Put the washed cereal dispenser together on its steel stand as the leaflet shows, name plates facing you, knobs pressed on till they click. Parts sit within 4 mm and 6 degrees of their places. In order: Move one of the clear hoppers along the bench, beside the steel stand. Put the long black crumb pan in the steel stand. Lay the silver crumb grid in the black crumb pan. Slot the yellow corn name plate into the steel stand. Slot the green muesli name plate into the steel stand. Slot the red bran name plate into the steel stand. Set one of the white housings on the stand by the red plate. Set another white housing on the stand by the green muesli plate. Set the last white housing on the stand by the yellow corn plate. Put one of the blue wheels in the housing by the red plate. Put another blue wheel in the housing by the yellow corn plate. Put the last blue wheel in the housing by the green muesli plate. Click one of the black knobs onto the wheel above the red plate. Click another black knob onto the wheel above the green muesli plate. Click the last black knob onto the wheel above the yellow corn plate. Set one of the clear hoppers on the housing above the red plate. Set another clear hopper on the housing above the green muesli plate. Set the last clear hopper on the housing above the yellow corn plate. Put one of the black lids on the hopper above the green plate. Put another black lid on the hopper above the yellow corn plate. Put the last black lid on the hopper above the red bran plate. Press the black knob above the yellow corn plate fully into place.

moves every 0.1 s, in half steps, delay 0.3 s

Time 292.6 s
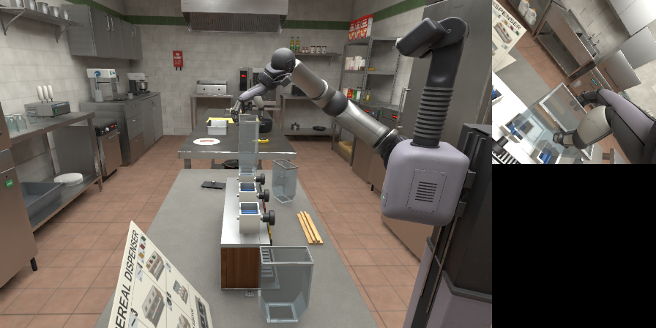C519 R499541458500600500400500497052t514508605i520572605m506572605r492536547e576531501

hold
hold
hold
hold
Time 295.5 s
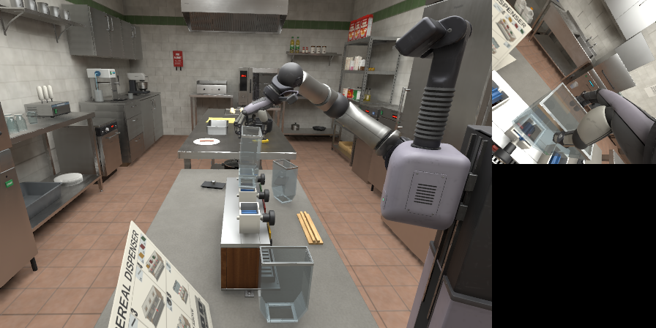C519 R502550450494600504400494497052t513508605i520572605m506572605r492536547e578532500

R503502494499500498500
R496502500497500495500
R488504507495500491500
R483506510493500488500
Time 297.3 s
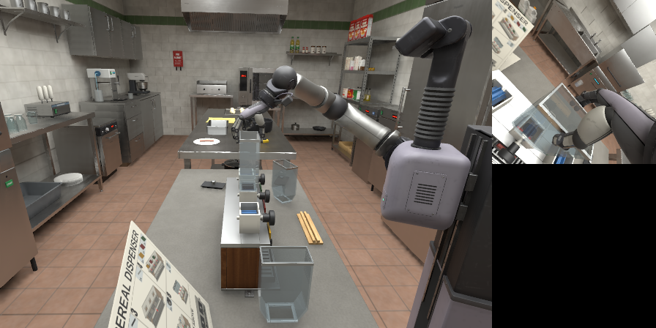C519 R500553451500600500400500497056t513505605i520574605m506574605r492536547e576534500

Rt500495500i500502500m500503500r500499505
Rr500499504
Rt500501500r500499504
Rt500501500
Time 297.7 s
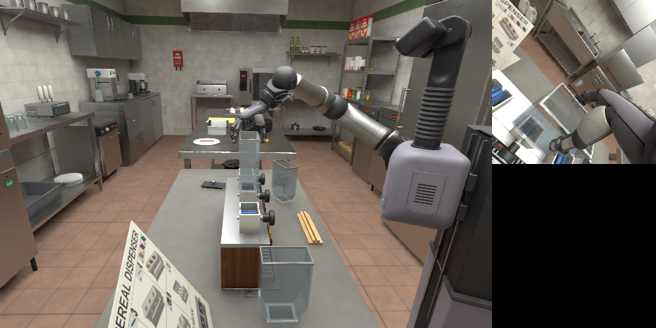C519 R500553451500600500400500497075t513496604i520584606m506583606r492535550e577534500

hold
hold
R503476501t500499500i500501500m499501500e497498495
R507454508
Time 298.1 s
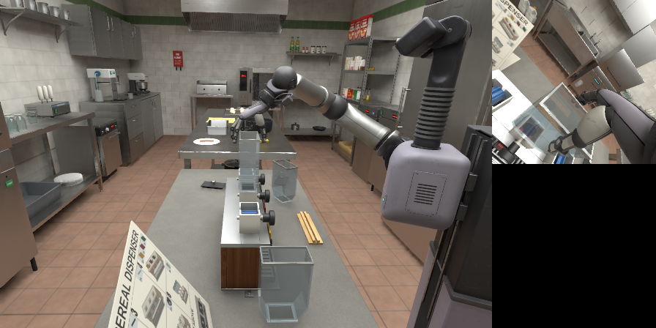C519 R500553451500600500400500497073t513496605i520582606m506582606r492534555e577534500

R521436536500496500500t500499500
R539430570500492500500
R557436608500486500500e557498569
R569446633500484500500e569512585
R577462647500482500500e575524592
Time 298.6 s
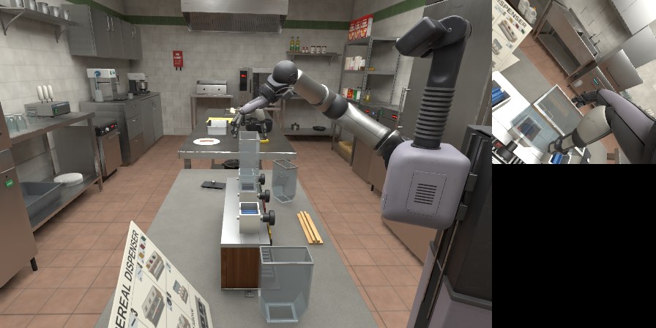C519 R501549452500600500400500497075t512495605i520583606m505583606r492534555e577533500

R580474652500482500500e581530589
R581486654500482500500e586534584
R580500652500482500500e587542576
R577524647501482497500e587554569
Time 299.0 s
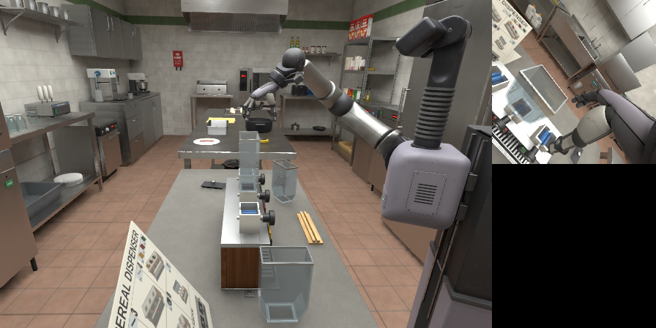C519 R509540468500600500400500490075t512495605i520583606m505583606r492534555e587533511

R575552639501482497500e587564565
R567584625501482497500
R559610612500482500500
R551630595500482500500
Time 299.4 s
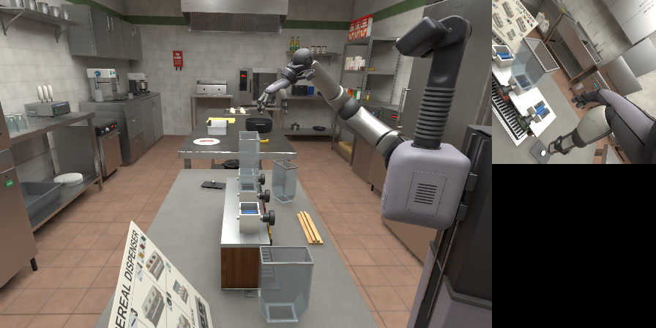C519 R523539496499600500402499479075t512495605i520583606m505583606r492534555e600540524

R547642584500482500500
R543648577502482499500
R540648572502482499500
R535636563500484500500
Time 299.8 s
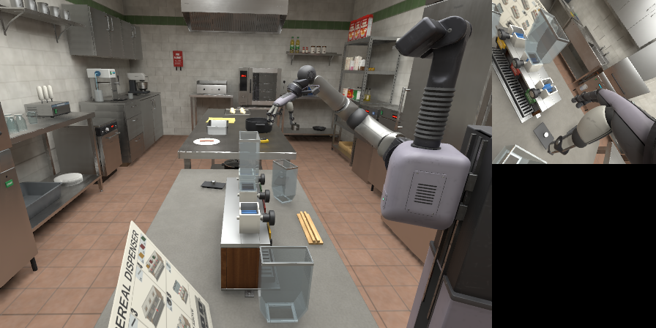C519 R532551513500600500404500471075t512495605i520583606m505583606r492534555e615551533

R528620551500488500500
R518598531
R509578516
R504552502
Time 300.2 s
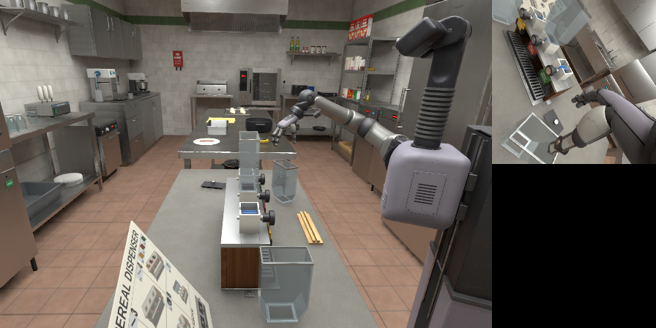C519 R539577527500600500408500460075t512495605i520583606m505583606r492534555e628561536

R502530499
R501514497
hold
hold
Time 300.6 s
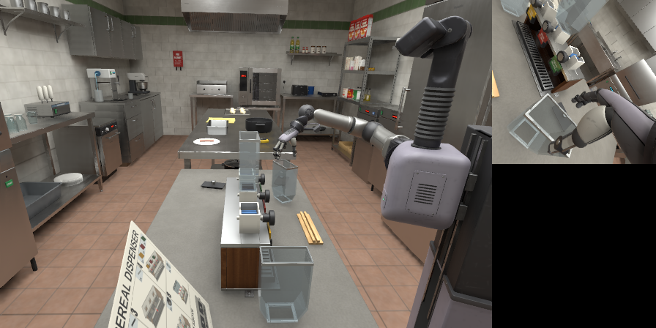C519 R541591531500600500409500458075t512495605i520583606m505583606r492534555e633564536

hold
hold
hold
hold
R499498498
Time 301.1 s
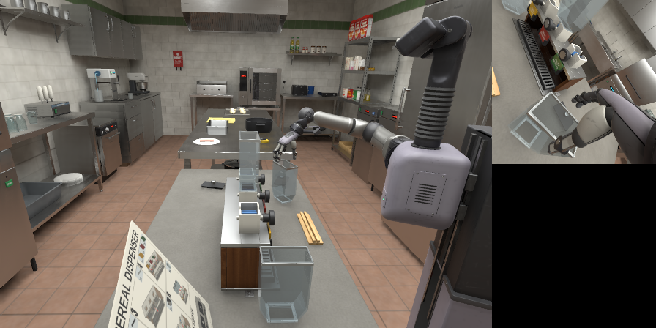C519 R542593531500600500409500458075t512495605i520583606m505583606r492534555e634564536

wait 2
R498514497500498500500
R498530497500496500500
R498544497
R499548498
R499540498e503514501
R501530497
hold
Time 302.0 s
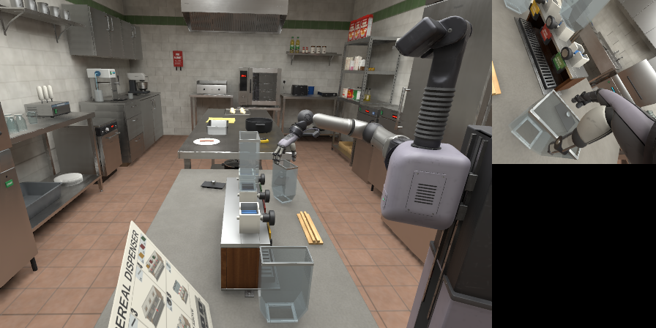C519 R541596531500600500410500456075t512495605i520583606m505583606r492534555e634565536

hold
hold
hold
Rt500505500i500497500m500496500
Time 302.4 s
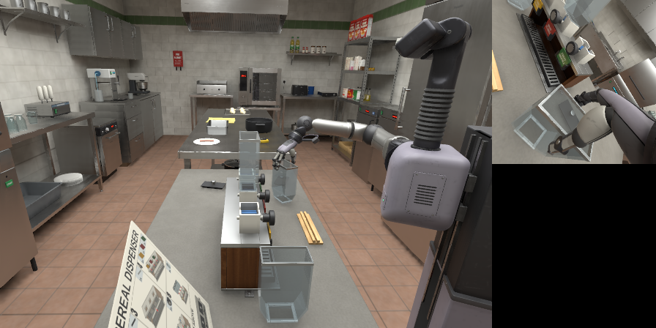C519 R541602531500600500410500456075t512495605i520583606m505583606r492534555e634567536

hold
Rt500504500m500496500
Rt500504500i500498500m500496500
Rt500504500i500498500m500496500
Rt500504500i500498500m500496500
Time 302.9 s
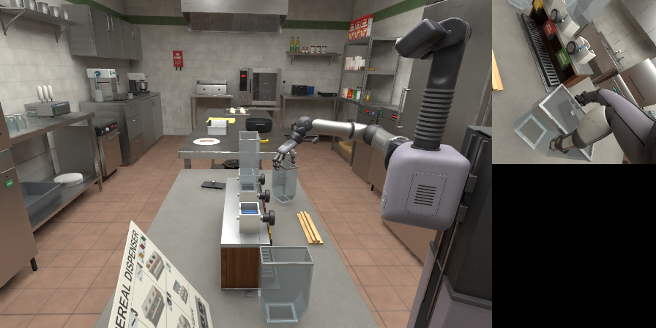C519 R541602531500600500410500456069t513499605i520581606m505580606r492534555e634567536

Rt500504500i500498500m501495500
Rt500504500m501495500
Rt500504500i500498500m500495500
Rt500499500m500500499
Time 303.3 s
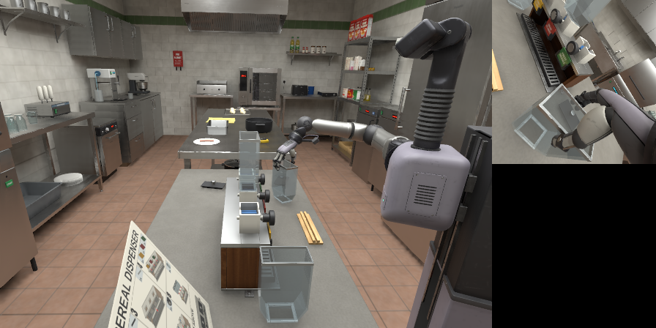C519 R541602531500600500410500456060t513504605i520578606m505575606r492534555e634567536

Ri500498499
hold
Ri500497500
Ri500495500
Ri500495500
Ri499500500
Rt501515500i499495500m500493500r500500499
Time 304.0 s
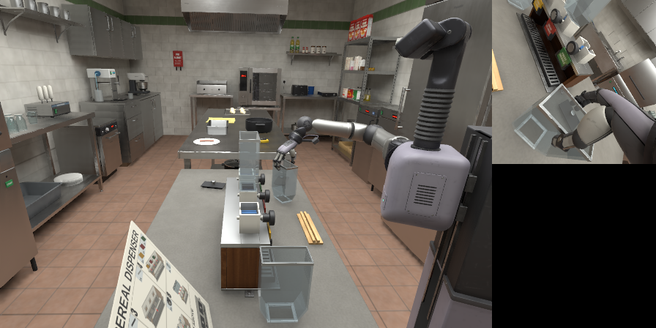C519 R541602531500600500410500456058t513504605i520574605m505573605r492534555e634567536

Rt502529496i499488499m500487498r500500497
Rt502537492i499481498m499483496
Rt502535492m499483496r500500498
Rt502536491i499479497m499481496r500500498
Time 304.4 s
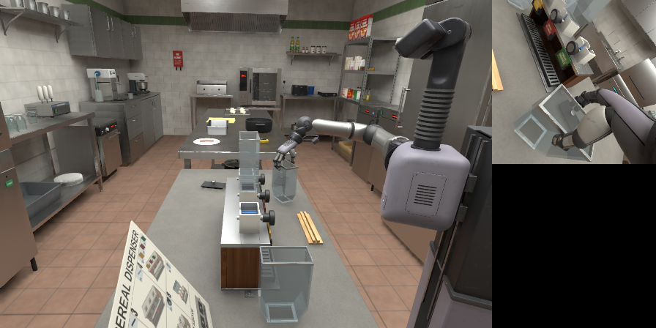C519 R541602531500600500410500456054t513506605i520572605m506572605r492534555e634567536

Rr500500498
Rr500500498
hold
Rr500500498
hold
R499496498
R499476498r500501499
R497452495
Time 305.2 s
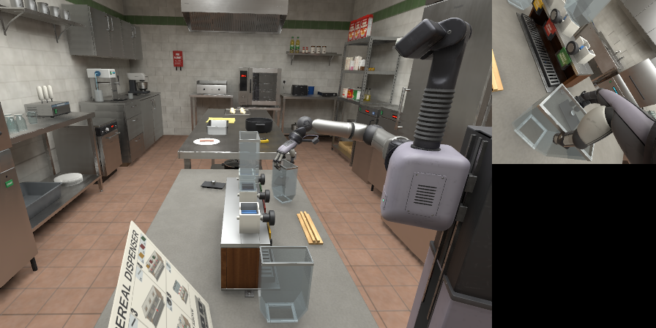C519 R541602531500600500410500456052t513507605i520571605m505571605r492534550e634567536

R491420489500504500500
R484396481502510499500r500501499
R478376474502514499500
R472366468500516500500e451470499
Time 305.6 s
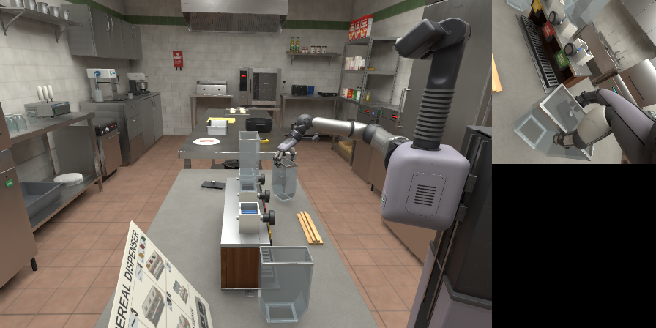C519 R541599531500600500410500456052t512507605i520571605m505571605r492535548e634566536

R471362466500518500500e442468497
R469364463500518500500e438460493
R468366461500518500500e435452487
R465366456500518500500e431442481
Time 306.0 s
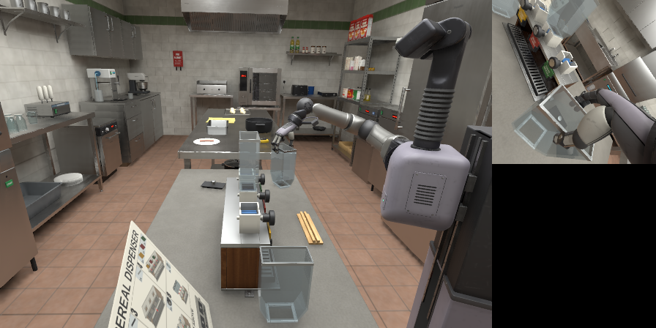C519 R537580527500600500407500463052t512507605i520571605m505571605r492536547e628562536

R458372448500518500500e424436473
R447382438500518500500e419432464
R435400425500518500500e414436456
R423420413501518502500e409440449
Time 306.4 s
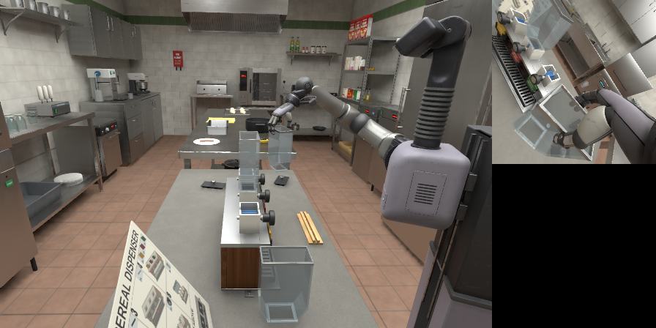C519 R532559522500600500404500472052t512507605i520571605m505571605r492536547e618555535

R415444404501518502500e411448443
R410464398501516502500e415456439
R408480394500516500500e416462433
R406490395501516502500e418466428
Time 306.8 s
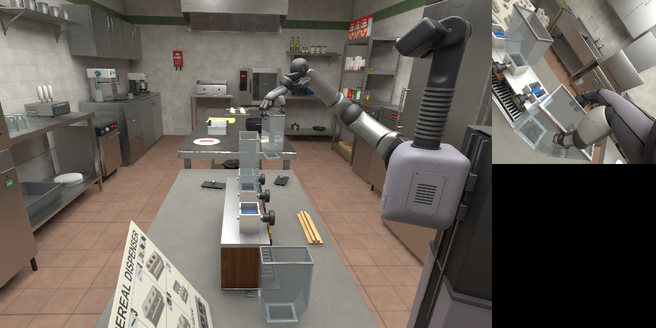C519 R522544510501600500402501482052t512507605i520571605m505571605r492536547e605545528

R415496404501516502500e428472429
R429498419501514502500e439480436
R452504442
R472510465
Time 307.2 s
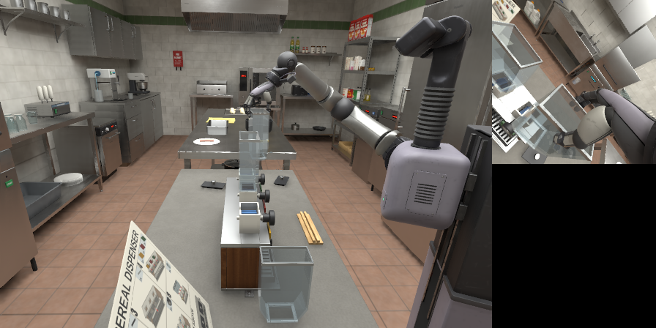C519 R507541495501600500400501490052t512507605i520571605m505571605r492536547e591538518

R490526483
R498538492500502500500
R501536497
R501524497
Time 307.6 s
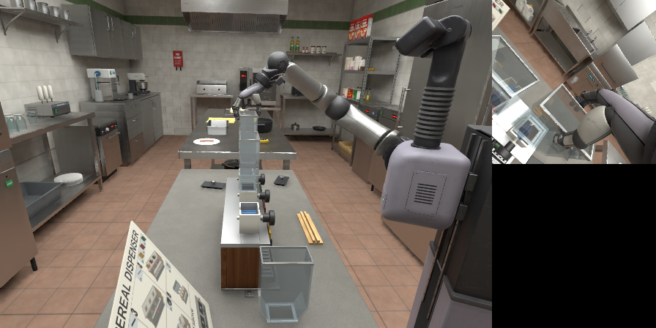C519 R499542486500600500400500496052t512507605i520571605m505571605r492536547e583536510

R502510496
R502502496
hold
Rt504536491i498479497r500501499
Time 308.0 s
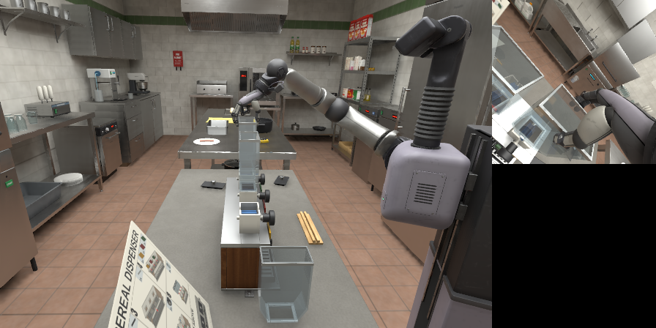C519 R499547486500600500400500496052t512507605i520571605m505571605r492536547e583538512

hold
hold
hold
hold
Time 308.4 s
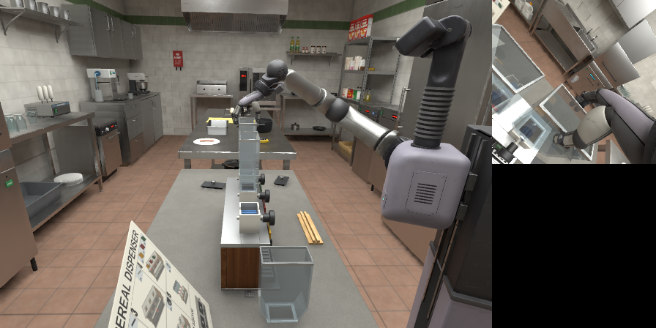C519 R499548486500600500400500496052t512507605i520571605m505571605r492536547e583538512

R502498496
hold
hold
R502496496
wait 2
R509500495507496508500t501536491m500482495
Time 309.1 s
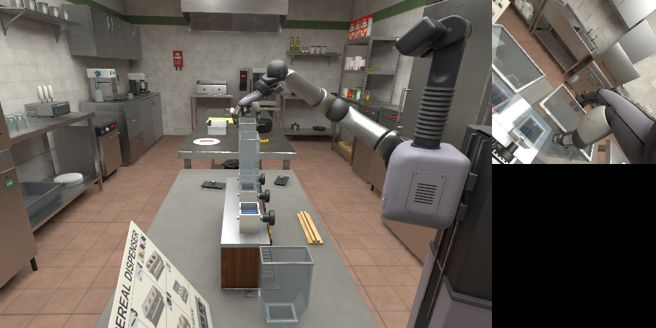C519 R499548486500600500400500496052t514507605i520571605m505571605r492536546e584538512

R516504491512494516500
R518510492513496518500
R517512490
R515510486
R514508485
